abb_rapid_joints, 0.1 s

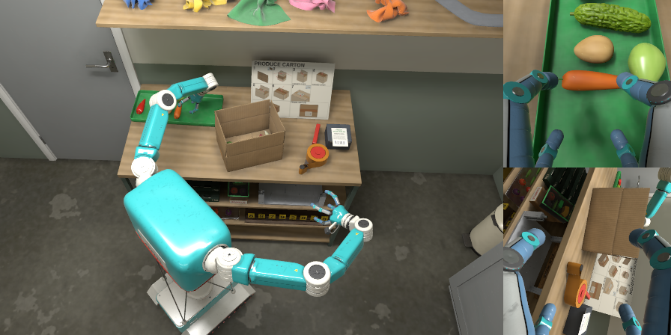R joints 81 77 -84 70 -8 80 128, 520 -319 166, -1 93 -37, 69 28 67, 110, tips 0 -62 123, 62 0 123, 0 62 123, -62 0 124. L joints 104 62 -128 56 -75 98 91, 475 583 91, -44 46 -77, 13 88 45, 81, tips 0 47 123, 47 0 123, 0 -47 123, -48 0 123. Torso joints 362. Base. Camera -206 -681 1642, 36 40 -84, 74 -67 0
T_ROB_R: MoveAbsJ [80.9,77.2,-83.7,69.5,-7.8,80.0,128.4], vmax, fine, tool0;
T_ROB_R: g_MoveTo 110.5;
T_ROB_R: Set_thumb [0.0,-61.8,123.3];
T_ROB_R: Set_index [61.6,0.0,122.9];
T_ROB_R: Set_middle [0.0,62.1,123.0];
T_ROB_R: Set_ring [-61.9,0.0,123.5];
T_ROB_L: MoveAbsJ [104.3,62.3,-128.1,56.5,-75.4,98.0,91.2], vmax, fine, tool0;
T_ROB_L: g_MoveTo 81.5;
T_ROB_L: Set_thumb [0.0,47.4,123.0];
T_ROB_L: Set_index [47.0,0.0,123.3];
T_ROB_L: Set_middle [0.0,-47.5,123.1];
T_ROB_L: Set_ring [-47.5,0.0,123.3];
Set_torso [362.3];
Set_base [0.0,0.0,0.0];

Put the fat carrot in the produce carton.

T_ROB_R: MoveAbsJ [80.9,77.2,-83.7,69.6,-7.8,79.9,128.4], vmax, fine, tool0;
T_ROB_R: g_MoveTo 110.6;
T_ROB_R: Set_thumb [0.0,-62.1,123.1];
T_ROB_R: Set_middle [0.0,62.0,123.0];
T_ROB_R: Set_ring [-61.8,0.0,123.6];
T_ROB_L: MoveAbsJ [104.4,64.2,-127.9,58.5,-75.5,96.2,91.6], vmax, fine, tool0;
T_ROB_L: g_MoveTo 79.9;
T_ROB_L: Set_thumb [0.0,45.4,123.0];
T_ROB_L: Set_index [45.1,0.0,123.4];
T_ROB_L: Set_middle [0.0,-45.3,123.0];
T_ROB_L: Set_ring [-45.4,0.0,123.2];
